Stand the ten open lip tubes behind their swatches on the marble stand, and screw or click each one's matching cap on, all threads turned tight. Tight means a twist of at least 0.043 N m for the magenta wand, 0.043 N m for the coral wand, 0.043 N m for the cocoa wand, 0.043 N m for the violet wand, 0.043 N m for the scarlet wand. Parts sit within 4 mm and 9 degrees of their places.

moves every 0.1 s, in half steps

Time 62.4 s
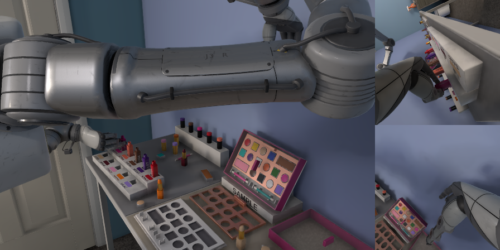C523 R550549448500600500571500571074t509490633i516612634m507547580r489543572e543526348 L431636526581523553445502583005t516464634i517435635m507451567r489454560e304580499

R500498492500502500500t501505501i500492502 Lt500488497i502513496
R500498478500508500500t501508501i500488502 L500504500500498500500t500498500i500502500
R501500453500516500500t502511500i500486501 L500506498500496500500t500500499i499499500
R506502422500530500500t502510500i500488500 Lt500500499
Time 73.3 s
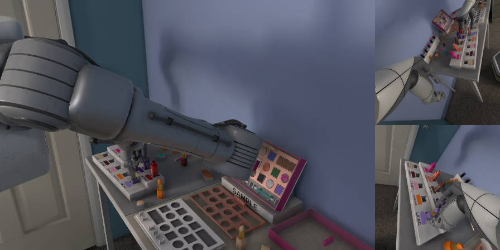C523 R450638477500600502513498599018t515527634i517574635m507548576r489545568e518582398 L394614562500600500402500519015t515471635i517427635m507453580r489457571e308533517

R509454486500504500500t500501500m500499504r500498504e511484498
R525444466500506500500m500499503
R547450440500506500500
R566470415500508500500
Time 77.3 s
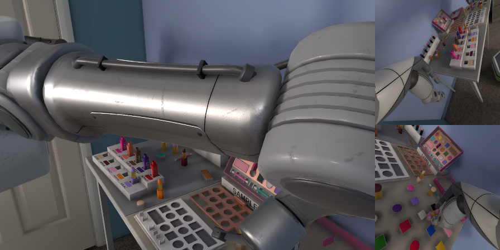C523 R535641373499600500549500587011t515531634i517570635m507547580r489543571e522524295 L394614562500600500402500519015t515471635i517427635m507453580r489457571e308533517

Rt500503500i500495500
Rt501503500i501495500
Rt501504500i501495500
Ri501495500
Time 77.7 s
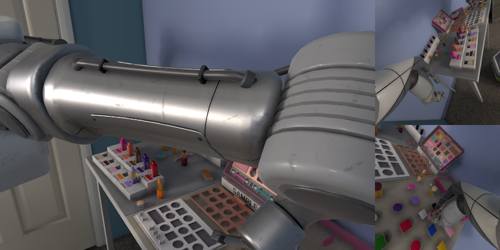C523 R535642373500600500549500587004t516535634i517564636m507547580r489543571e522525295 L394614562500600500402500519015t515471635i517427635m507453580r489457571e308533517

R500498498t500499500i500499500
R498484498t500505499i500494498m500500499
R496462501t501511496i502489495m500500497r500500497
R487432514500496500500t501516495i502486494m500500496
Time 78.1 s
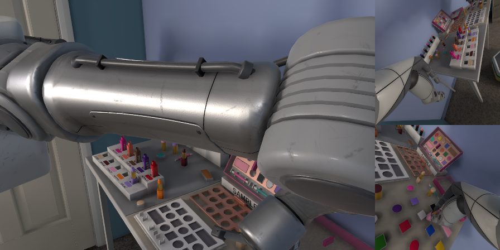C523 R535638373500600500549500587002t516536634i517561635m507547579r489543570e521522294 L394614562500600500402500519015t515471635i517427635m507453580r489457571e308533517

R474408529500492500500t501515495r500500497
R452408558500488500500t501516495i502485495m500500497r500500497
R432424582500482500500t501516495m500500497r500500497
R419444596502478500500t501516495m500500497r500500497
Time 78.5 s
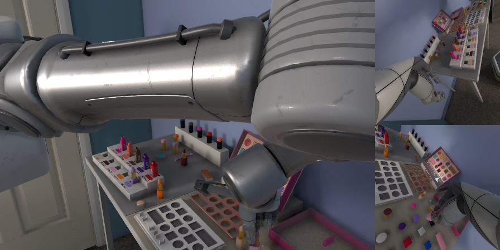C523 R528621382501600499543500590000t516537634i517561635m507547575r489543567e520514295 L394614562500600500402500519015t515471635i517427635m507453580r489457571e308533517

R416460601502478500500t501516495i503485494m500500497r500501497
R415472605500476502500t501516495m500500497r500501497
R413478605500476502500t501515495m500500497r500501497
R413484605502476500500t501516495m500500497
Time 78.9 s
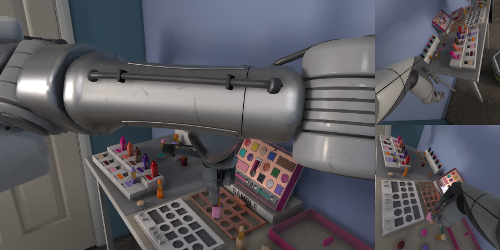C523 R507613408500600499525501597000t516537634i518560635m507547571r489544562e532528309 L394614562500600500402500519015t515471635i517427635m507453580r489457571e308533517

R411488606502476500500t501516495m500501497r500501498
R411492604502478500500t501516495e542576645
R413496607502478500500t501516495r500502499
R413498605502476500500t501516495m500501499
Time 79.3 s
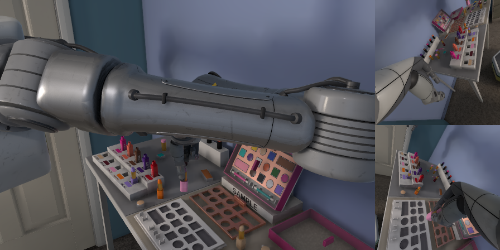C523 R491612428500600500510500600000t516538634i518560635m507548568r489545561e541545340 L394614562500600500402500519015t515471635i517427635m507453580r489457571e308533517

R411500604502476500500t502515495
R411502604502476500500t502515495e486532658
R411504604502476500500t502516495e475520654
R413508605502476500500t502516494e463520641
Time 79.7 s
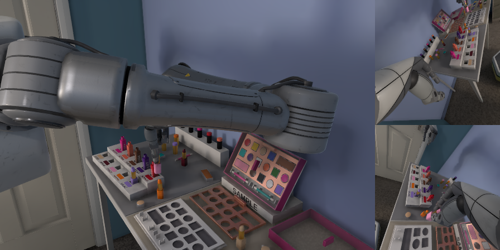C523 R472612452500600499491501600001t516538634i518560635m507549568r489547560e539553375 L394614562500600500402500519015t515471635i517427635m507453580r489457571e308533517

R413512605502476500500t502516494e453522631
R416516603502478500500t502515495e443524621
R416520603504478501500t502515495e436522612
R416526601504478503500e430522602
